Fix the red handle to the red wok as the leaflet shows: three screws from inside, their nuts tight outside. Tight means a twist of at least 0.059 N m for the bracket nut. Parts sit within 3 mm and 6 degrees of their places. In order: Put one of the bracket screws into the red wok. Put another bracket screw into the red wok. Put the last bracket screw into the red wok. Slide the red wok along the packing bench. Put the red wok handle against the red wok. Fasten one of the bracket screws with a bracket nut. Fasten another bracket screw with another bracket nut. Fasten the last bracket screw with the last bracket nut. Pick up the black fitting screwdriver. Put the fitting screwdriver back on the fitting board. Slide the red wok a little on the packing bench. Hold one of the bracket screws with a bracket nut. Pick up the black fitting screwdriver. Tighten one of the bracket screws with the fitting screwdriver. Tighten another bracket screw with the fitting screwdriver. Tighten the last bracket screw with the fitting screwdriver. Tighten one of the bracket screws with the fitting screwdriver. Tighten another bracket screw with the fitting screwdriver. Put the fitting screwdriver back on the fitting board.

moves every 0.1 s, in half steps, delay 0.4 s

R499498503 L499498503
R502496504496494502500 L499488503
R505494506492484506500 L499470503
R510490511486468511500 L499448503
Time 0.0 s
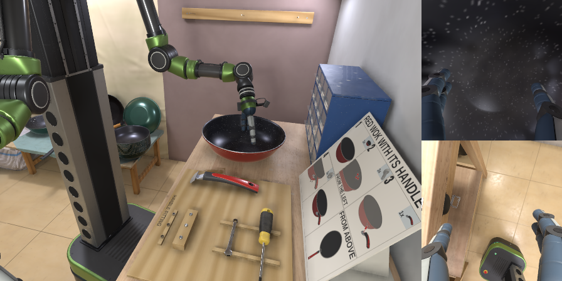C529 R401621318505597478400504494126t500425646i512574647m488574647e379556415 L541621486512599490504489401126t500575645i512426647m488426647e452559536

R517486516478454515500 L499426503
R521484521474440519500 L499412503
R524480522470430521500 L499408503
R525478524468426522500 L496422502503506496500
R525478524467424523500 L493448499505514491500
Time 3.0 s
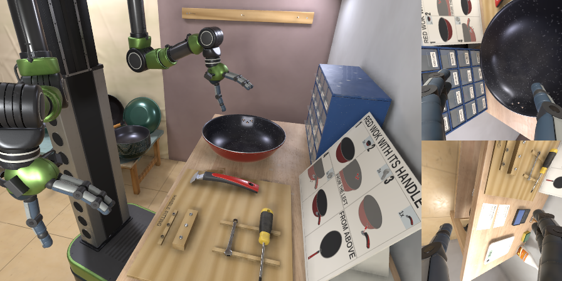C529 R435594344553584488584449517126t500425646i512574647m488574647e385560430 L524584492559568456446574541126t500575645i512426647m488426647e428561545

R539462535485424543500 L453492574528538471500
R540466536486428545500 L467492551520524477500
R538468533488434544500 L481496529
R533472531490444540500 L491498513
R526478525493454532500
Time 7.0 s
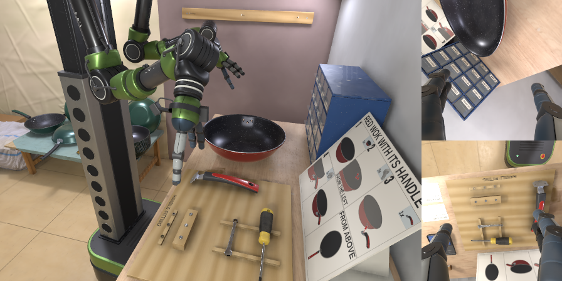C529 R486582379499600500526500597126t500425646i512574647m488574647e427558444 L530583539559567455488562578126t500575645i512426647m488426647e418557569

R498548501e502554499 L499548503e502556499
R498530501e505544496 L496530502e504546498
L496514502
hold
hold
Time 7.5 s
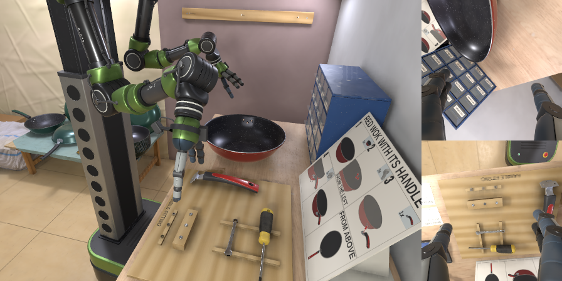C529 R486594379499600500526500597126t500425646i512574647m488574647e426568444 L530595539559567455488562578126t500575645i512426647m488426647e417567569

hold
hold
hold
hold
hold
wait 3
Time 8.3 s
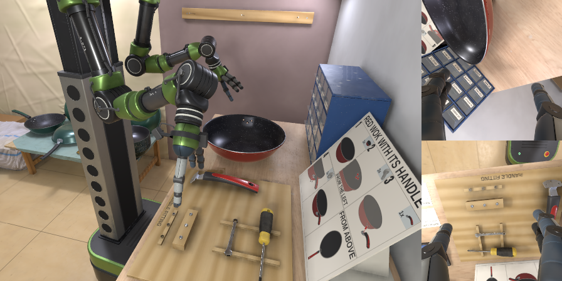C529 R486597379499600500526500597126t500425646i512574647m488574647e427573444 L529598539559567455488562578126t500575645i512426647m488426647e418573569

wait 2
R496506497t500507500i500494500m500494500
R497512493t500512500i500488500m500488500
R495518489t500511500i500489500m500489500
R497520488t500511499i500490499m500490499
R497522488t500511500i500489500m500489500
R497522488t500511500i500489500m500489500
R496520487t500512500i500488500m500488500
R494520487t500511498i500489498m500489498
R496520487t500511494i500489494m500489494
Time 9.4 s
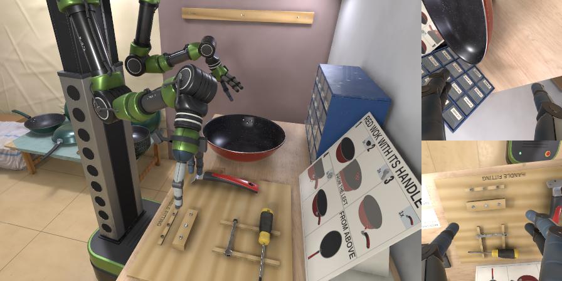C529 R486599378499600500526500597106t500438646i512561647m488561647e426573444 L529598539559567455488562578126t500575645i512426647m488426647e418573569

R497522488t500512488i500488488m500488488
R497522488t500513486i500487486m500487486
R497520488t500512489i500489489m500489489
R495520489t500511494i500489494m500489494
R495520489t500510498i500490498m500490498
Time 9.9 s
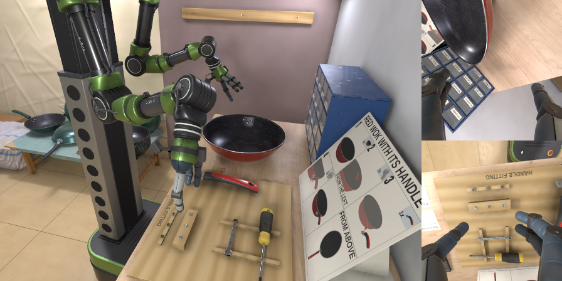C529 R485604375499600500526500597071t500455644i512543645m488543645e426574443 L529598539559567455488562578126t500575645i512426647m488426647e418573569

R497520488t500512500i500488500m500488500
R497522488t500503498i500498499m500498499
R496522487t500510495i500493497m500493497
R496520487t500502500i500498500m500498500
R494520487t500509497i500493498m500493498
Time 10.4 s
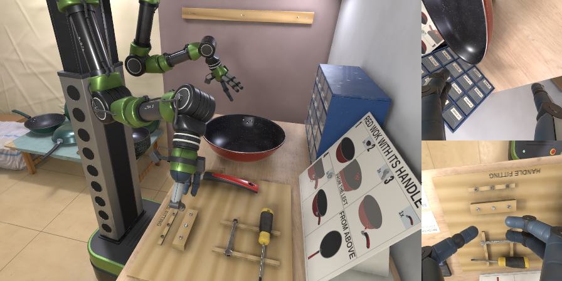C529 R485608373499600500526500596038t500472630i512527631m488527631e426574443 L529598539559567455488562578126t500575645i512426647m488426647e418573569

R497520488t500499503i500499502m500499502
R497520488t500503499i500497500m500497500
R497522488t500509496i500493498m500493498
R497520488t500499502i500500501m500500501
R495520489t500496502
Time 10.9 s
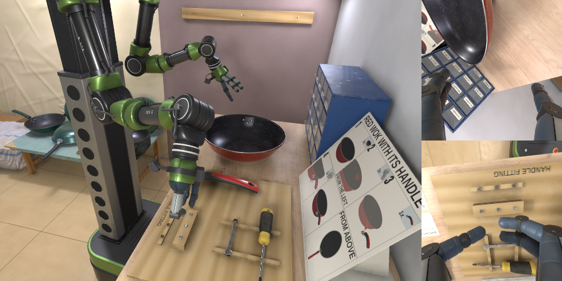C529 R485613370499600501526500597018t500483628i512518629m488518629e426573442 L529598539559567455488562578126t500575645i512426647m488426647e418573569

R495520489
R496520487t500497501
R496522487
R497520488
R497514493
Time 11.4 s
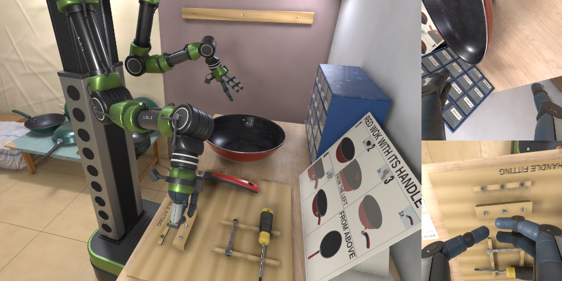C529 R484617367499600501526500596011t500486628i512514630m488514630e426573441 L529598539559567455488562578126t500575645i512426647m488426647e418573569

hold
hold
hold
hold
hold
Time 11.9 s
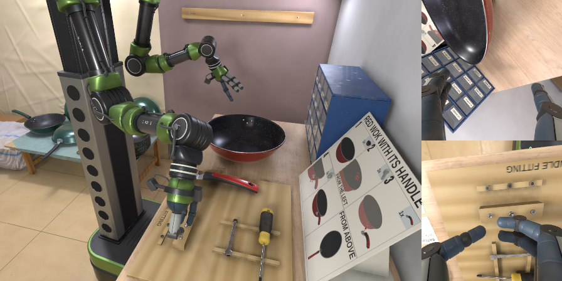C529 R483622364499600501526500597016t500483629i512516631m488516631e426573440 L529598539559567455488562578126t500575645i512426647m488426647e418573569

hold
R496498502
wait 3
R499512503496500500500
R499524503491500500500
R499534503489498501500
R499534503492498502500
R498530501
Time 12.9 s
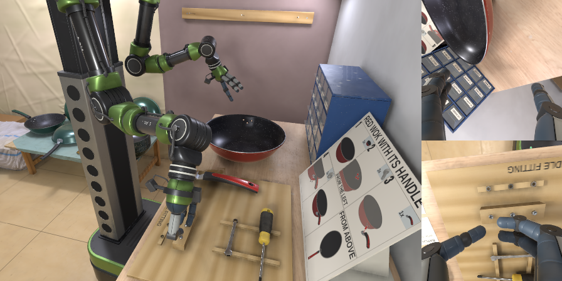C529 R483622364500600500526500597016t500483629i512516631m488516631e426573441 L529598539559567455488562578126t500575645i512426647m488426647e418573569

R498524501
R498516501
hold
hold
hold
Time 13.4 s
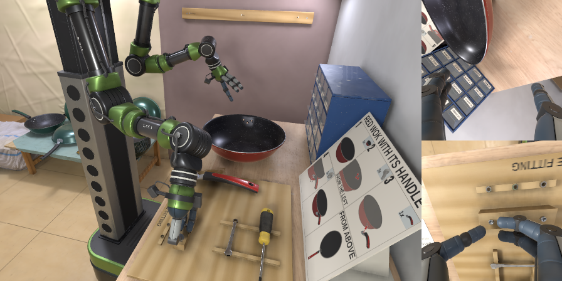C529 R483628364499600495525505597016t500483629i512516631m488516631e425574442 L529598539559567455488562578126t500575645i512426647m488426647e418573569

hold
R500502500
hold
hold
hold
Rt500500501
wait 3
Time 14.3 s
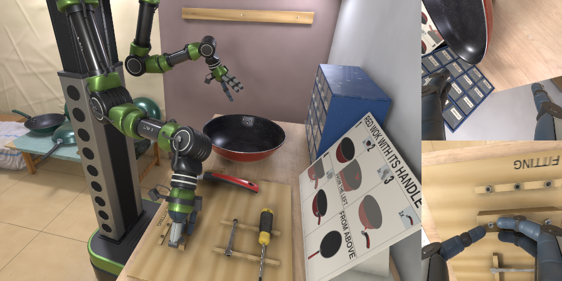C529 R483630364499600495525505597015t500483629i512516630m488516630e425574442 L529598539559567455488562578126t500575645i512426647m488426647e418573569

Rt500499501i500501501
hold
R500500500
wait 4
Rt500505500i500495500m500495500
hold
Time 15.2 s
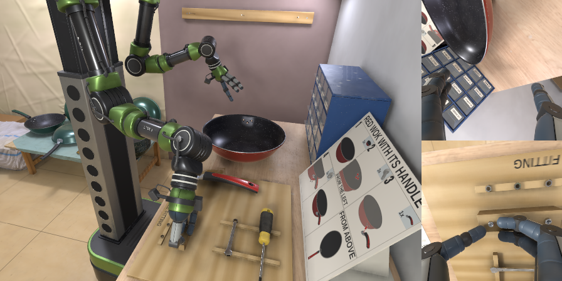C529 R484630364499600495525505597015t500483630i512516631m488516631e425574442 L529598539559567455488562578126t500575645i512426647m488426647e418573569

Rt500501500i500499500m500499500
Rt500503499i500498499m500498499
Rt500503499i500498499m500497499
Rt500503499m500497499
hold
Rt500502499i500498499m500499499
Ri500498500
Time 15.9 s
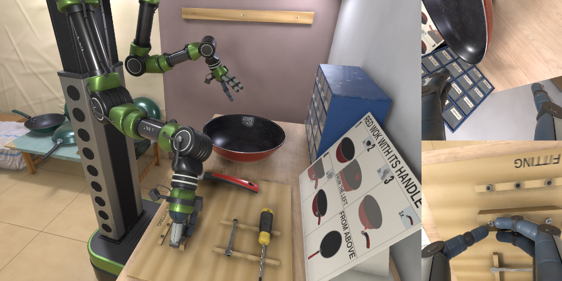C529 R484630364499600495525505597008t500487629i512512630m488512631e425574442 L529598539559567455488562578126t500575645i512426647m488426647e418573569

Rm500499500
Rm500499500
hold
R498496501t500501500i500499500m500499500
R498494501
R498492501m500499500
R498490501m500499500
R499490503
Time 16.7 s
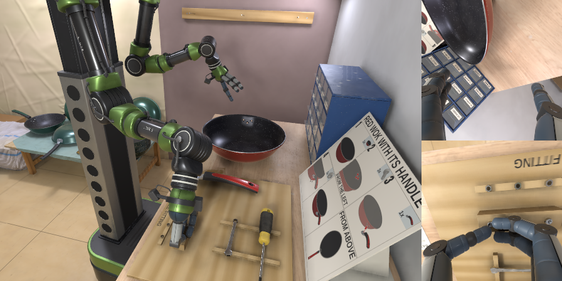C529 R484630364499600495525505597001t500491628i512509630m488509629e425574442 L529598539559567455488562578126t500575645i512426647m488426647e418573569

R499492503
R499494503
hold
R498496501
hold
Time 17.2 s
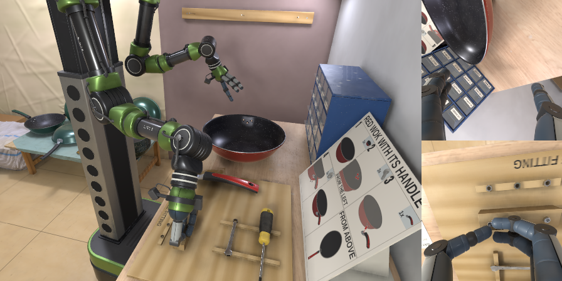C529 R484629364499600495525505597000t500492628i512509630m488508629e425574442 L529598539559567455488562578126t500575645i512426647m488426647e418573569

hold
R498486501
R499476503500502500500
R503460512500506500500
R510450526502512499500
R519430544504520498500
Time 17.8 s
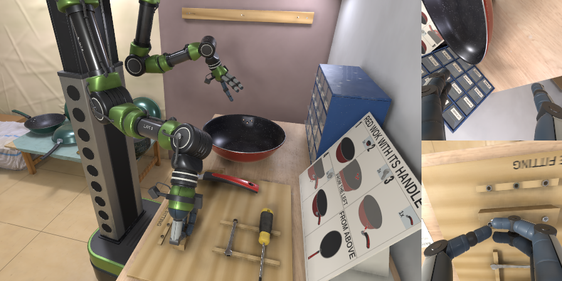C529 R484628364499600495525505597000t500492628i512509630m488508629e425574442 L529598539559567455488562578126t500575645i512426647m488426647e418573569

R528414562505528497500
R538408579512530497500
R545414594518528496500
R552430604522520491500
R558448612524510486500
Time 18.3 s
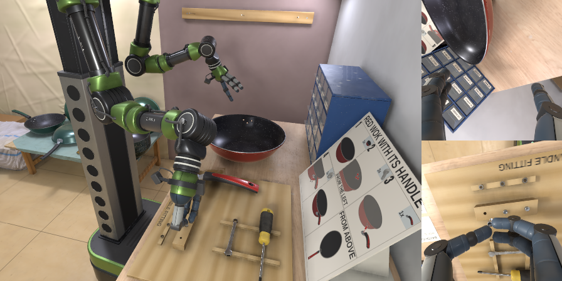C529 R486619368499600496533504594000t500492628i512509630m488508629e426573442 L529598539559567455488562578126t500575645i512426647m488426647e418573569

R561466617524500480500t500501500i500499500
R563480621525492473500
R561488622527488469500m500499500
R561494622531488467500
R563496621535492467500i500498499
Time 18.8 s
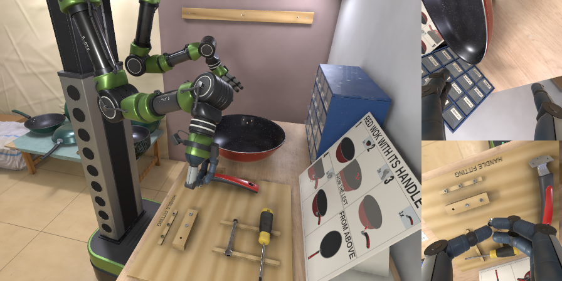C529 R496604388505600507546491588000t500492628i512508630m488508629e431572443 L529598539559567455488562578126t500575645i512426647m488426647e418573569

R564498618539494470500t500501500
R563498616543496475500
R561498613546498480500
R560498611549500485500t500502499
R559500609550500489500m500499500
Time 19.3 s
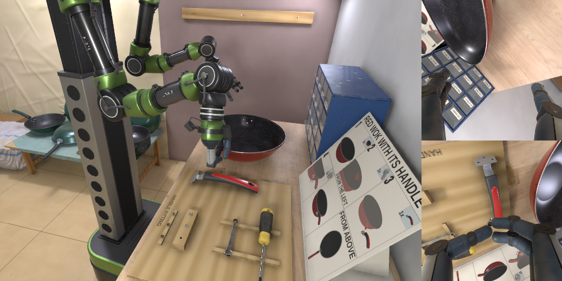C529 R509602412524593527536465587000t500492628i512508630m488507629e429573448 L529598539559567455488562578126t500575645i512426647m488426647e417573569

R559500609550500494500
R558500607550500498500
R558500605549498505500
R558502605547496511500
R558504605545494516500
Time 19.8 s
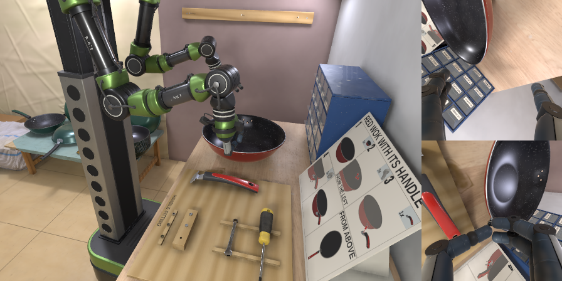C529 R522601435534577554530436571000t500492629i512508630m488507629e431573449 L529598539559567455488562578126t500575645i512426647m488426647e418573569

R557508608543492519500
R555516614538492515500
R554526616533494509500
R549538621526496503500
R543548621518500500500
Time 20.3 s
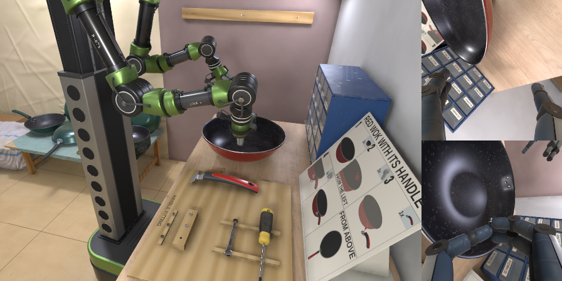C529 R534602457529557577533419548000t500492629i512508630m488506629e441570448 L529598539559567455488562578126t500575645i512426647m488426647e418573569

R537558622
R531564616504502498500
R525560603
R521552585
R514534556
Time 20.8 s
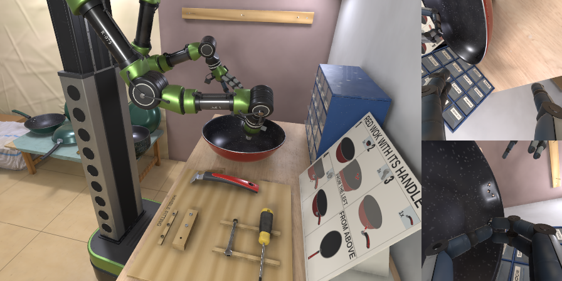C529 R544607479523543587536413533000t500492629i512508630m488506629e452564451 L529598539559567455488562578126t500575645i512426647m488426647e417573569

R505518529
hold
hold
hold
hold
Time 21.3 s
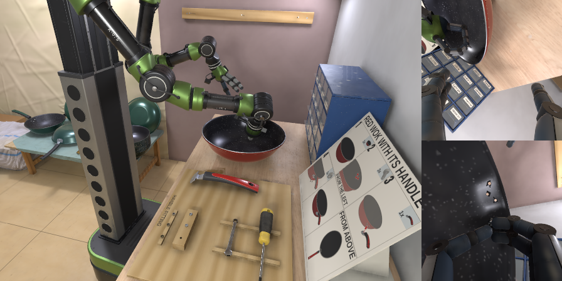C529 R550619499523541588536412532000t500492629i512508630m488506629e458561458 L530598539559567455488562578126t500575645i512426647m488426647e417573569

hold
hold
R497500499
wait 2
R482500518
R466504536
R458506551
R460508550
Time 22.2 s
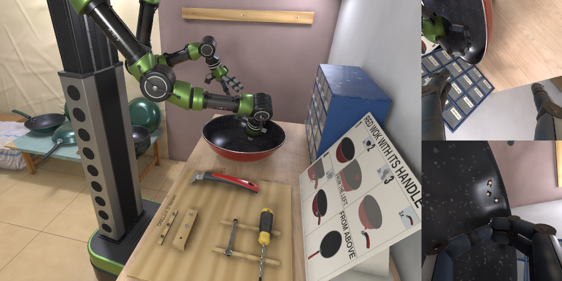C529 R550619499524541588535412532000t500492629i512508630m488506629e459561458 L529598539559567455488562578126t500575645i512426647m488426647e417573569

R473508544502500499500
R484508532
hold
R497502508
hold
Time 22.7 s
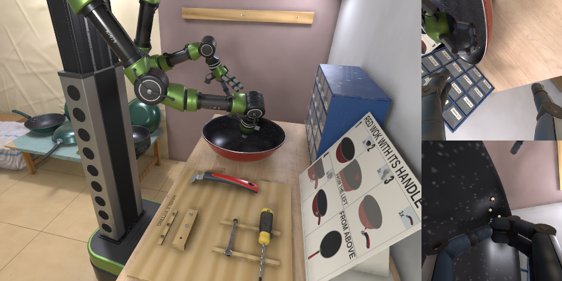C529 R544620507524542588536412532000t500492629i512508630m488506629e453564461 L529598539559567455488562578126t500575645i512426647m488426647e417573569

R498498501
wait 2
R500500500
R501500502
R502500504
R501500506
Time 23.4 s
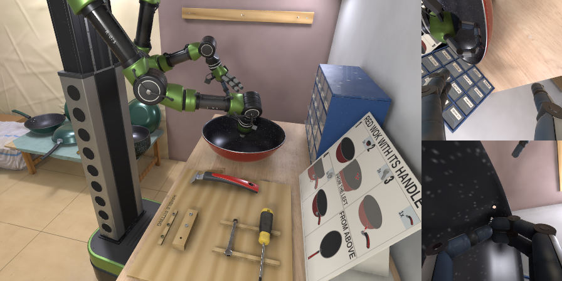C529 R543621510524541588535412531000t500492629i512508630m488506629e452565462 L529598539559567455488562578126t500575645i512426647m488426647e417573569

R501502506
hold
R499500503
hold
hold
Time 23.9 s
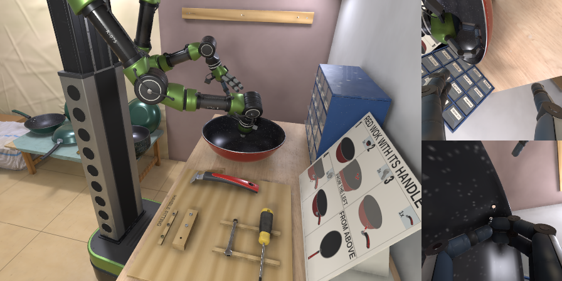C529 R544622511524541588535412531000t500492629i512508630m488506629e452565462 L530598539559567455488562578126t500575645i512426647m488426647e417573569

hold
R497500504
R498500505
R498500505
hold
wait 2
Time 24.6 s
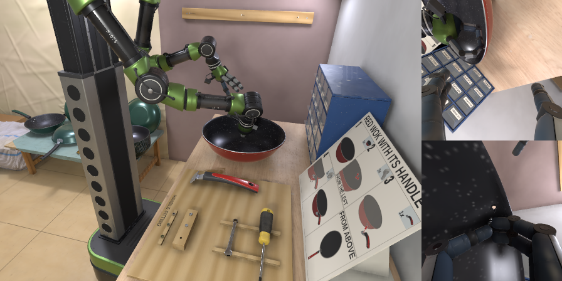C529 R544622512524541588535412531000t500492629i512508630m488506629e453565463 L529598539559567455488562578126t500575645i512426647m488426647e417573569

R498500505
R498502510
hold
hold
hold
hold
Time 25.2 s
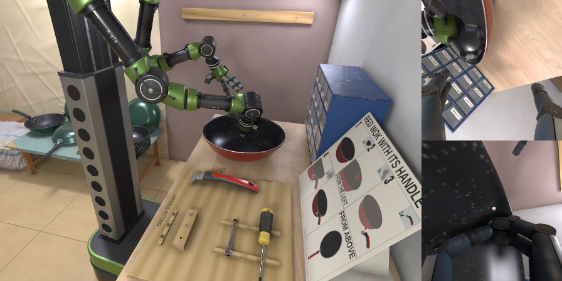C529 R544622513524541588535412531000t500492629i512508630m488506629e453564463 L529598539559567455488562578126t500575645i512426647m488426647e417573569

R498500501i500499501m500501501
R497500504
Ri500499500
Ri500498499
hold
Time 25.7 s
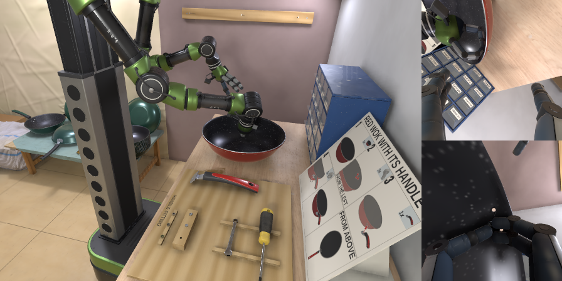C529 R544623514524541588535412531000t500492629i512508630m488506629e453564463 L530598539559567455488562578126t500575645i512426647m488426647e417573569

hold
Rt500501500i500499500
Rt500501500i500500501
Rt500498500i500502500m500502500
Rt500497500i500503500m500503500
Rt500495500i500504500m500504500
Rm500504500
Ri500503500
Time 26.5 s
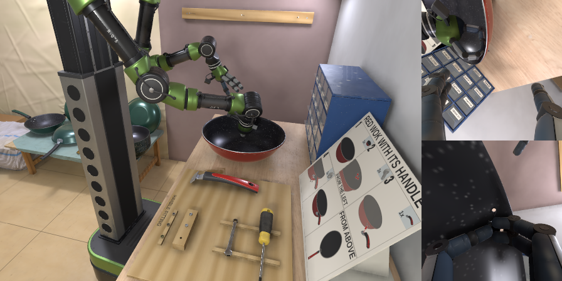C529 R544623514524541588535412531000t500493628i512509631m488507630e453564463 L529598539559567455488562578126t500575645i512426647m488426647e417573569

hold
hold
hold
hold
hold
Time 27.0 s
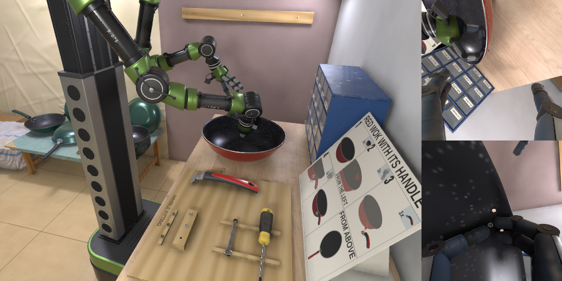C529 R544623514524541588535412531006t500488628i512512631m488511630e453564463 L529598539559567455488562578126t500575645i512426647m488426647e417573569

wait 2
R495492485t500495501i500503500m500504500
R489482468t500493501
R480464441t500495501i500502500
R474448419
R466436401500498500500t500501500 L497498499
R462428389t500501500
R459428382496498500500
R455432379493498499500
